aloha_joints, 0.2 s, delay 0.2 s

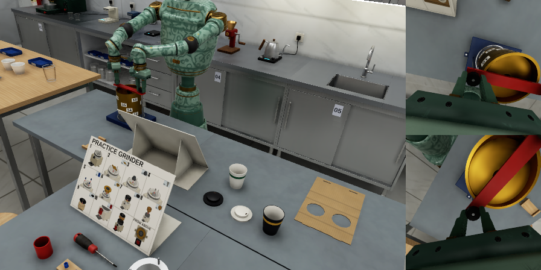R joints 76 6 -70 46 101 -110 111, 591 -97 233, 0 0 -100, 63 78 0, 28. L joints 77 5 -72 43 102 -108 -109, 592 91 232, 0 0 -100, 1 -100 0, 29. Torso joints 435. Base. Camera 1790 1216 939, -73 -43 -52, -54 84 5
[1.347, 0.080, -1.263, 0.750, 1.782, -1.889, -1.898, 0.26, 1.326, 0.104, -1.220, 0.797, 1.755, -1.923, 1.938, 0.25, 0.435, 0.000, 0.000, 0.000]

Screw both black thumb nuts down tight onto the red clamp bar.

[1.325, 0.072, -1.200, 0.752, 1.737, -1.924, -2.672, 0.17, 1.332, 0.111, -1.246, 0.803, 1.776, -1.912, 2.723, 0.00, 0.435, 0.000, 0.000, 0.000]
